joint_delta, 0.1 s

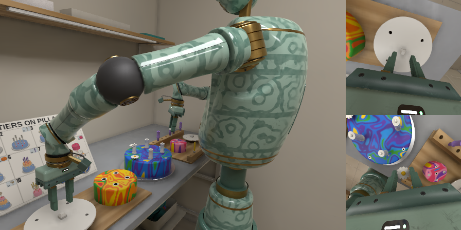R joints 25 51 -48 131 83 -113 69, 317 -214 988, 13 8 -99, 48 -88 -1, 32. L joints 72 45 -106 68 105 -67 28, 487 365 895, 0 0 -100, 27 96 0, 36. Torso joints 473. Base. Camera 55 821 1292, 24 -95 -21, -97 -26 6

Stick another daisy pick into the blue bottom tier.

R543415434496504423603494 L500500500500500500499500 B500500500
